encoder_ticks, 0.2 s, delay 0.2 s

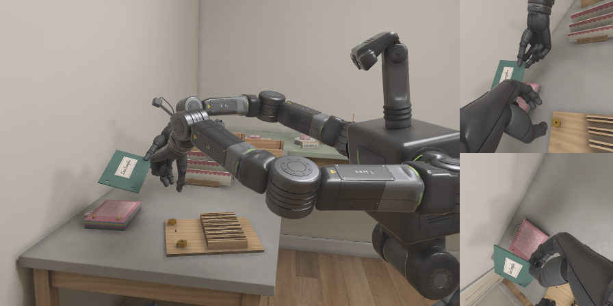R joints 122 52 -110 76 -63 50 -57, 691 -265 163, 49 83 -27, 21 -41 -89, 0, tips 15 40 124, 24 52 125, 6 51 125, -10 43 56, -22 42 51. L joints 100 2 -71 60 85 -64 0, 614 -132 130, -4 -12 -99, -55 83 -8, 32, tips 15 -23 124, 24 -71 125, 7 -70 125, -10 -40 66, -21 -39 59. Torso joints 164. Base. Camera 633 942 477, -15 -96 -23, -99 15 4
3432,2638,794,2911,1336,2619,1401,0,15,40,124,24,52,125,6,51,125,-10,43,56,-22,42,51,3189,2076,1240,2727,3017,1318,2051,32,15,-23,124,24,-71,125,7,-70,125,-10,-40,66,-21,-39,59,164,0,0,2048

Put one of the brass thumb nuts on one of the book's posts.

3321,2522,829,2658,1477,2737,1368,0,20,80,99,18,33,115,4,31,111,-10,43,56,-22,42,51,3156,2033,1160,2668,3025,1358,1936,32,15,-23,124,24,-70,125,7,-70,125,-10,-40,66,-21,-39,60,165,0,0,2048
